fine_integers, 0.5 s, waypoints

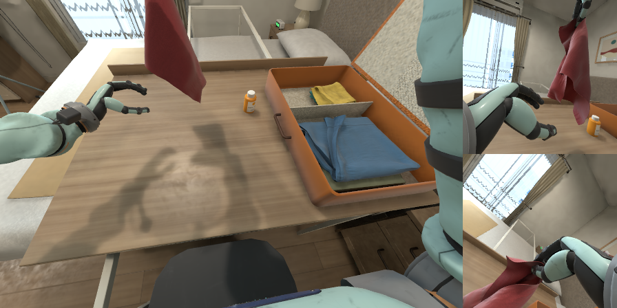R 613 63 400, 36 -9 -93, 90 -22 37, 0, tips 13 36 103, 18 45 105, 4 45 104. L 534 158 172, 27 -86 -44, -94 -13 -32, 44, tips 12 -11 105, 18 -67 106, 4 -68 105. Base. Head -9 46. Camera 168 -10 433, 54 -11 -83, -15 -99 3
61321,6285,40037,22182,17400,3370,0,1270,3645,10275,1779,4462,10466,383,4465,10414,53362,15846,17206,16000,-16916,13136,4364,1218,-1131,10459,1759,-6718,10564,352,-6793,10545,0,0,0,-1495,7980

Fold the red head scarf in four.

61005,6453,39889,22405,17150,3350,35,1441,4798,9788,1646,3644,10166,398,4079,10229,53042,14480,17093,18971,-13150,14874,4355,1232,-1109,10459,1756,-6733,10565,355,-6798,10542,0,1,-5,-1492,7981
